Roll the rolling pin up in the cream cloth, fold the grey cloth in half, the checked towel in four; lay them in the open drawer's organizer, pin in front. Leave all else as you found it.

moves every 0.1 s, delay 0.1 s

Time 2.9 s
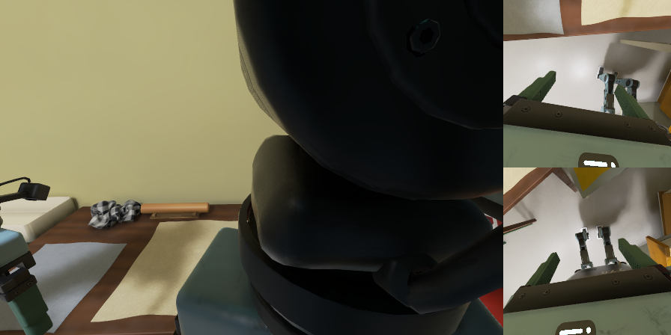C520 R511550266500600500596500474110e586509262 L423568295500600501597500475110e362523249 E515520

hold
R500498500e499504504 L500498500
R500491499e496508509 L500491500e501488497
R499484499e494507512 L500483500e502479495
R500477500501500500500e493502510 L500477499501500500500e502473494
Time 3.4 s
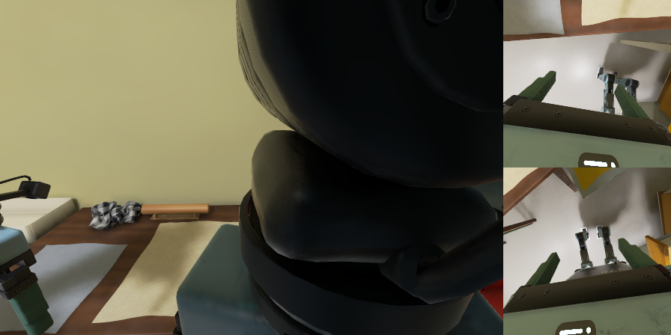C520 R511549266500600500596500474110e586513264 L423567295500600501597500475110e363523249 E515520

R500473500e492496507 L500474500e502471494
R500478500e494493504 L500478500e502474496
R500482500e496491502 L500481500e501477497
R500482500e496490502 L500482500e501478497
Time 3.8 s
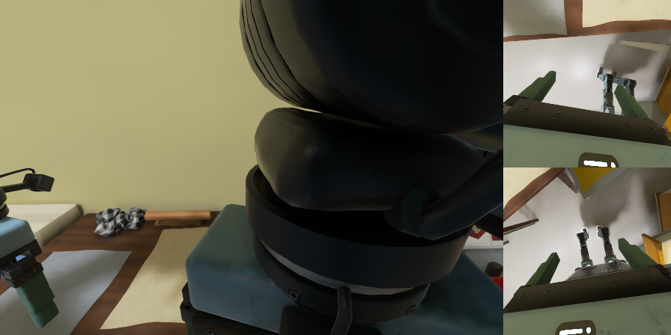C520 R511547268500600501596500474110e583520269 L424565297500600502597501475110e364520249 E515520

R500480500e496489501 L500481500e501477497
R500482500e496489501 L500482500e501477497
R500482500e497489500 L500482500e501476498
R500481500e496490501 L500481500e501475498
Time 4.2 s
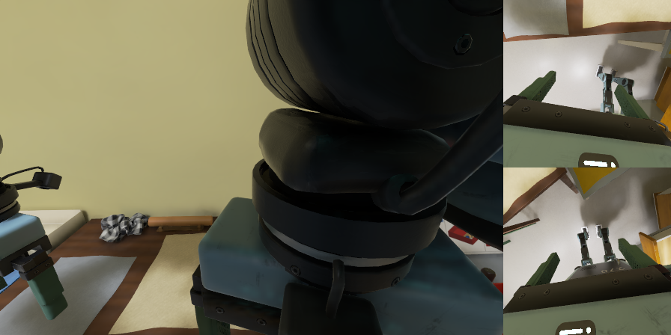C520 R512548271500600501596500474110e583524272 L425566300500600502597501475110e366518250 E515520

R500484500e496491501 L500483500e501474498
R500491501e498497501 L500491501499500500500e501478500
R500498501499500500500e498504502 L500499501e501489501
R500501501
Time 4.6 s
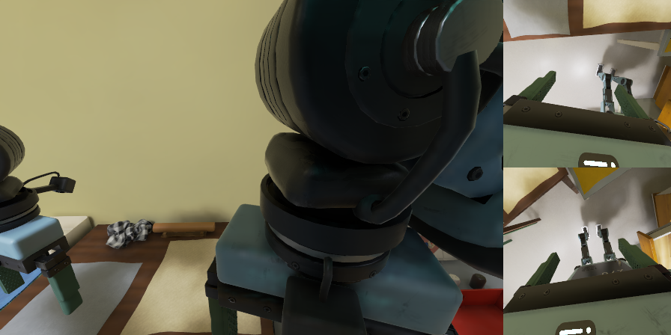C520 R513552275500600501596500474110e582530276 L426570304500600501597500475110e367517254 E515520

hold
hold
hold
hold
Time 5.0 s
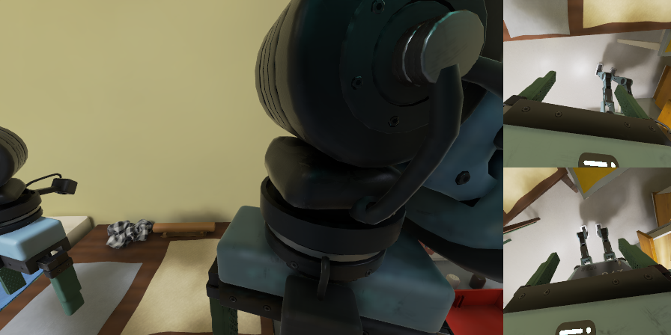C520 R513552275500600500596500474110e582531277 L426570304500600501597500475110e367517254 E515520

B502503502
R500500500 B505507504
B508512507
B511516509
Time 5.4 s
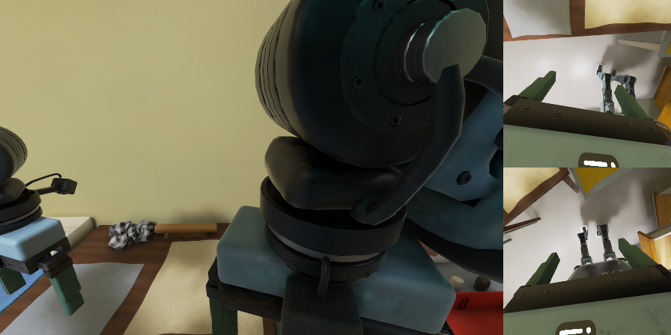C520 R513552275500600500596500474110e582531276 L426570304500600501597501475110e368517254 E515520

B513520511
B515524513
B517527515
B519530516
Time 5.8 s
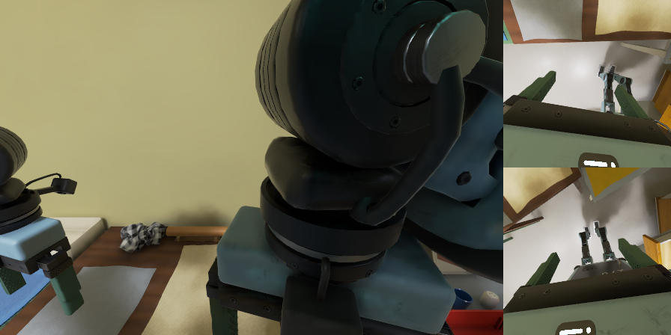C520 R513552275500600500596500474110e583531275 L426570304500600501597501475110e369517253 E515520

B521533518
B523535519
B523536520
B524538521
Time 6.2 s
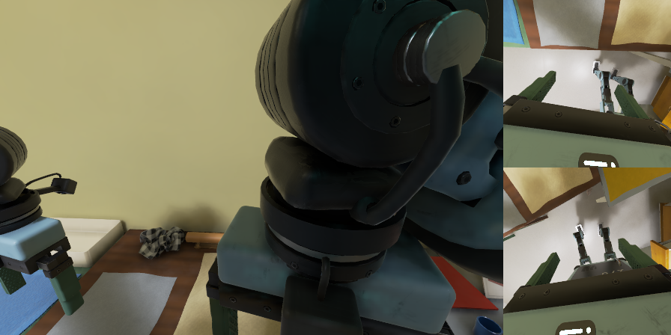C520 R513552275500600500596500474110e584531274 L426570304500600501597500475110e369517253 E515520

B524538522
B525539522
B525539521
B524537520
